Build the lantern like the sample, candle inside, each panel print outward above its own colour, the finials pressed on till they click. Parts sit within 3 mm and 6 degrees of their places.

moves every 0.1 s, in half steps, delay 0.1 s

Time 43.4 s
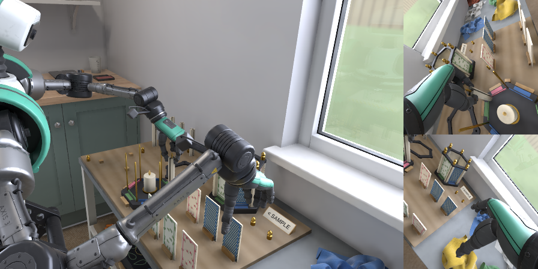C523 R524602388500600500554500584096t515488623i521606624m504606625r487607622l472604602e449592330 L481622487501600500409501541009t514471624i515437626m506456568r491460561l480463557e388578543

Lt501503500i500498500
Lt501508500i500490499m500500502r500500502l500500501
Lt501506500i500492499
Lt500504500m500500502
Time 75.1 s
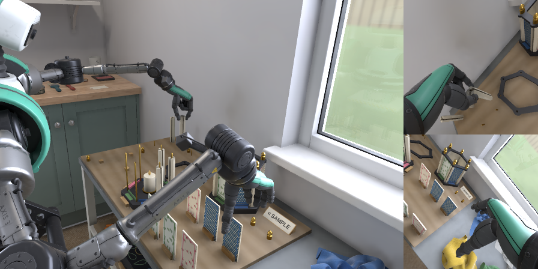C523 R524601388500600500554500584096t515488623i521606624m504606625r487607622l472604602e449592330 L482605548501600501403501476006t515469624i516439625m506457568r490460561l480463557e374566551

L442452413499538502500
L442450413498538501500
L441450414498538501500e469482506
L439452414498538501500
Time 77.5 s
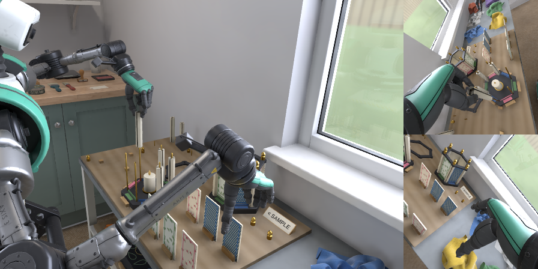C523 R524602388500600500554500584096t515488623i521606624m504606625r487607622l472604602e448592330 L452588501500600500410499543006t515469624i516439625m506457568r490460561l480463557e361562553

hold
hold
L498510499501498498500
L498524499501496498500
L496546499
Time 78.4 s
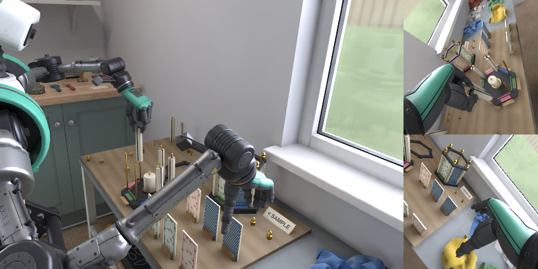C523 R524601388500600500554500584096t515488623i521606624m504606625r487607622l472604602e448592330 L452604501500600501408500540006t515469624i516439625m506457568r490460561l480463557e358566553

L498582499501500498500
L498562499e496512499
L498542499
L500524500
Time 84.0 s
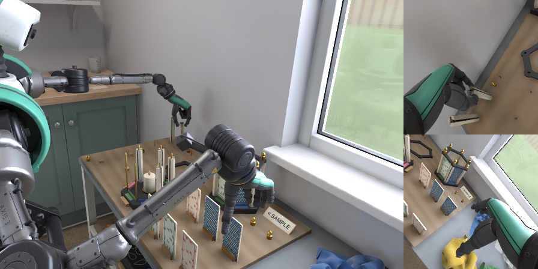C523 R524601388500600500554500584096t515488623i521606624m504606625r487607622l472604602e448592330 L483627584500600500401500487009t515471624i515437626m506457574r490460566l479461560e384575546

Lt501496499i501506498
Lt501489497i502512496m500500498r500499498l500499498
Lt502481494i503517493m500500497r500500497l501500497
Lt502480493i503517493
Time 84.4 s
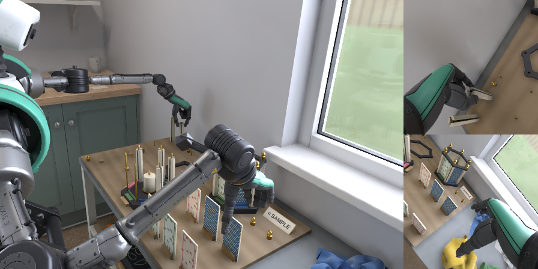C523 R524601388500600500554500584096t515488623i521606624m504606625r487607622l472604602e448592330 L483627584500600500401500487007t515470624i516440626m507457573r490460564l479461558e384575546

Lt502480493i503519493m500500497r500500497l501499497
Ll502502500
Lt502481494
Ll501502501
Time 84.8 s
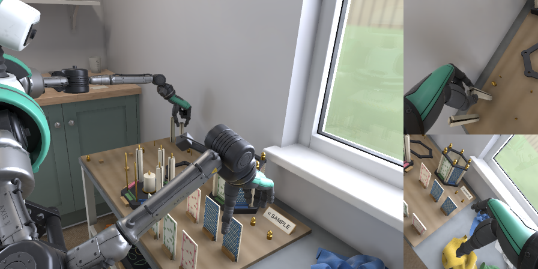C523 R524601388500600500554500584096t515488623i521606624m504606625r487607622l472604602e448592330 L483627584500600500401500487007t515469624i515439626m507457570r490460561l480464558e384575546

Ll501501501
Ll501501501
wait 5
L498492499
L499482498
L499466498
L498454493
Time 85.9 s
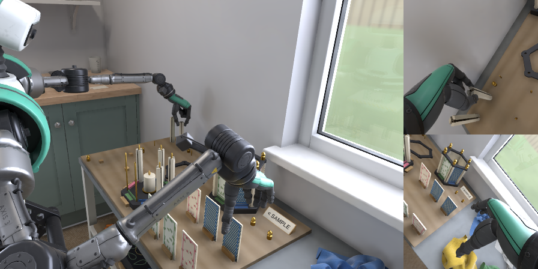C523 R524602388500600500554500584096t515488623i521606624m504606625r487607622l472604602e448592330 L483625584500600500401500487007t515469624i515439626m507457570r490460561l480464558e384574546

L494444477500502500500
L489444457500506500500
L483448437500510500500
L480454419500512500500
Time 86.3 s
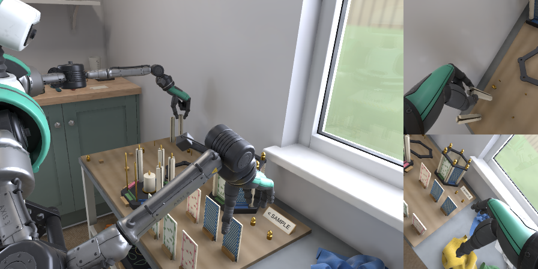C523 R524602388500600500554500584096t515488623i521606624m504606625r487607622l472604602e449592330 L482615579500600501401500489007t515469624i515439626m507457570r490460561l480464558e380571549

L477456408498512501500e454478514
L476458404498514501500e466480511
L474458401498514501500e469486508
L474458401500514500500e476488505
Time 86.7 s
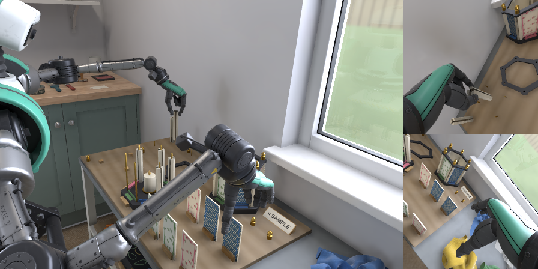C523 R524601388500600500554500584096t515488623i521606624m504606625r487607622l472604602e449592330 L477605559500600501400500500007t515469624i515439626m507457570r490460561l480464558e369567552

L474458403498514499500e480486505
L476458404498514501500
L476458402498514501500
L476456402499514502500
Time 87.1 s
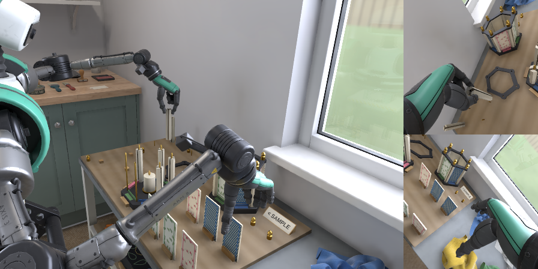C523 R524602388500600500554500584096t515488623i521606624m504606625r487607622l472604602e449592330 L472597541500600501400500508007t515469624i515439626m507457570r490460561l480464558e366564553

L474458403499514502500
L474458403498514499500
L476460402498514499500
L476464402499514502500e520480495
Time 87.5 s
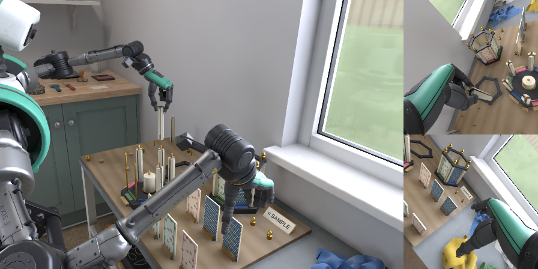C523 R524601388500600500554500584096t515488623i521606624m504606625r487607622l472604602e449592330 L466587517500600501402500519007t515469624i515439626m507457570r490460561l480464558e368561552

L474472401499514502500e523480494
L473480399500516500500e527484491
L474486397498516499500e532486489
L474490397498514501500
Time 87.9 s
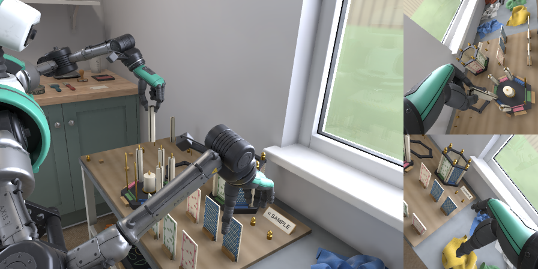C523 R524601388500600500554500584096t515488623i521606624m504606625r487607622l472604602e449592330 L461582496500600501405500530007t515469624i515439626m507457570r490460561l480464558e374557550

L474492397498514501500
L474496401500514500500
L480502419500512500500
L484508441500508500500
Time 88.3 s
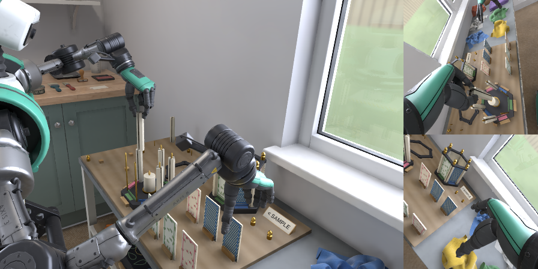C523 R524602388500600500554500584096t515488623i521606624m504606625r487607622l472604602e448592330 L456581475500600501408500539007t515469624i515439626m507457570r490460561l480464558e383555547

L491510466498504499500
L494508484
L497506495
L500502500500502500500
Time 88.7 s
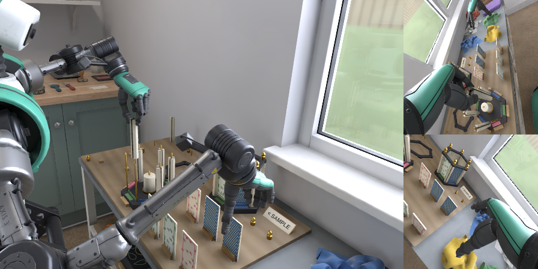C523 R524601388500600500554500584096t515488623i521606624m504606625r487607622l472604602e448592330 L454583468500600500409500541007t515469624i515439626m507457570r490460561l480464558e385555546

hold
hold
L500502500
L500506500
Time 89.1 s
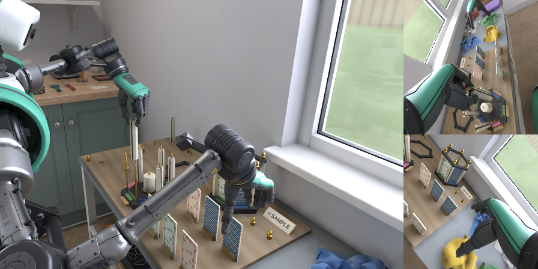C523 R524601388500600500554500584096t515488623i521606624m504606625r487607622l472604602e448592330 L455583468500600500409500542007t515469624i515439626m507457570r490460561l480464558e385556546

L502512501
L502514501
L500514500
L498514499e495498503
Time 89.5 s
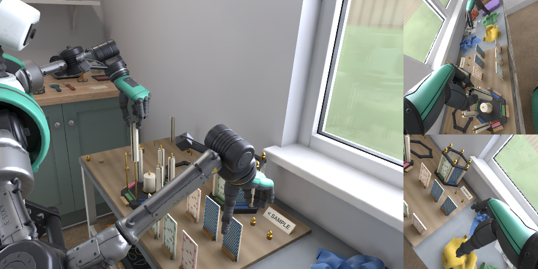C523 R524602388500600500554500584096t515488623i521606624m504606625r487607622l472604602e448592330 L455586468500600500409500542007t515469624i515439626m507457570r490460561l480464558e385557546

L498512499
L500506500
L500502500
hold
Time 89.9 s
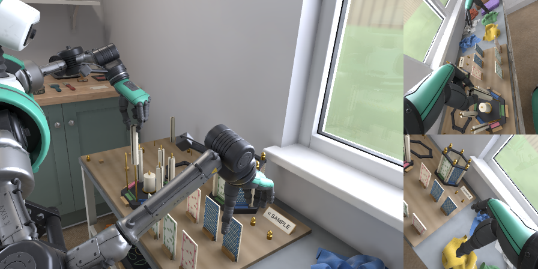C523 R524601388500600500554500584096t515488623i521606624m504606625r487607622l472604602e448592330 L455588468500600500409500542007t515469624i515439626m507457570r490460561l480464558e384557546

hold
hold
L498510499
L498524499
L498546499
